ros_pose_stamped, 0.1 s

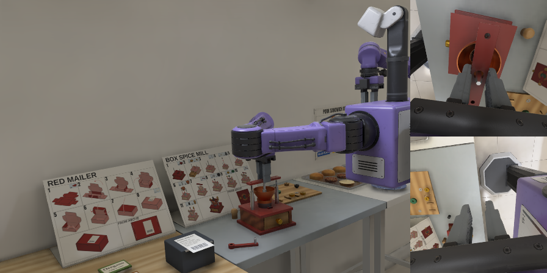R 256 -166 421, 0 0 -100, -100 -8 0, 24. L 431 246 185, 0 -1 -100, 99 -11 0, 26. Base. Camera -627 1197 568, 83 -54 -15, -56 -83 -7
right_pose: {position: {x: 0.2559, y: -0.1662, z: 0.4210}, orientation: {x: 0.735, y: -0.678, z: 0.000, w: 0.001}}
right_gripper: {position: 0.0245}
left_pose: {position: {x: 0.4306, y: 0.2458, z: 0.1845}, orientation: {x: 0.746, y: 0.666, z: -0.004, w: 0.004}}
left_gripper: {position: 0.0258}
base: {forward: 0.0000, left: 0.0000, turn_left: 0.000}

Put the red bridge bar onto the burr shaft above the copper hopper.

right_pose: {position: {x: 0.2557, y: -0.1661, z: 0.4211}, orientation: {x: 0.735, y: -0.678, z: 0.000, w: 0.001}}
left_pose: {position: {x: 0.4307, y: 0.2459, z: 0.1834}, orientation: {x: 0.746, y: 0.665, z: -0.004, w: 0.004}}
left_gripper: {position: 0.0003}
base: {forward: 0.0001, left: 0.0000, turn_left: -0.001}
